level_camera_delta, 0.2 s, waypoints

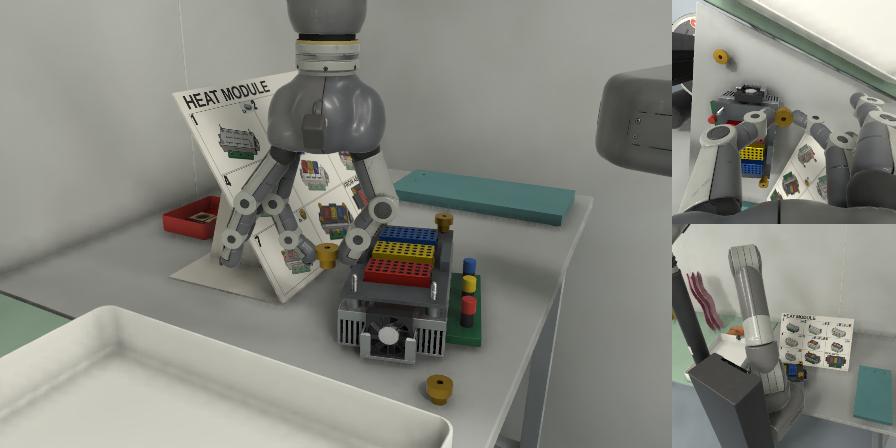R -10 228 545, -1 100 0, -99 -1 15, 19, tips 0 -23 176, 30 94 176, 0 19 178, -30 102 173. Base. Camera 361, 0 35 94, 100 0 0

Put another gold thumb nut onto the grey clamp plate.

R525501520500467499486t500512496i500500500m500482493r500499500 B500500500
